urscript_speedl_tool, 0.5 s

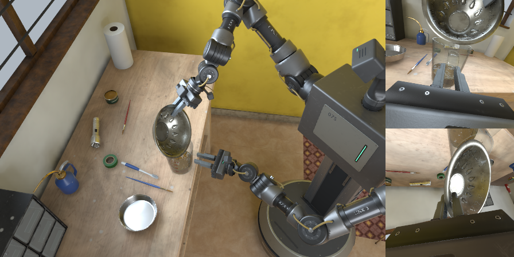R -130 959 801, -67 67 -32, 42 0 -91, 12. L -39 1125 686, -93 6 36, 36 0 93, 22. Camera 2104, -4 80 60, 100 6 0

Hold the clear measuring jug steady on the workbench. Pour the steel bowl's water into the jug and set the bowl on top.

speedl(in_tool([0.042, 0.003, 0.034, -0.36, 0.43, 0.40]), a=5) # right
rq_move(255) # right
speedl(in_tool([0.000, 0.000, 0.000, 0.00, 0.00, 0.00]), a=5) # left
rq_move(255) # left
